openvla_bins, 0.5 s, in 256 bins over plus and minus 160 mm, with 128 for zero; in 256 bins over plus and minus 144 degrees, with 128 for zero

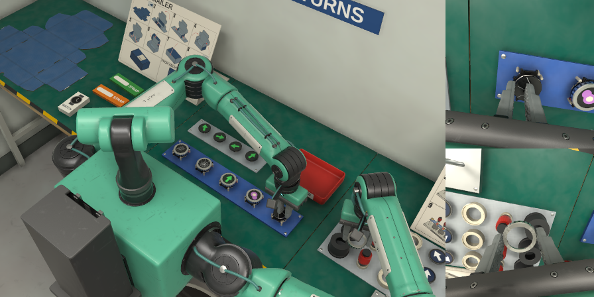R 345 229 1255, 1 67 75, -95 -23 22, 49. L 178 181 1416, 4 68 73, -76 -46 47, 15. Base. Camera 1226, -2 -67 -74

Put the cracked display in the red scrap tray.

128 128 128 128 128 128 90 129 128 127 128 128 128 22 128 128 128
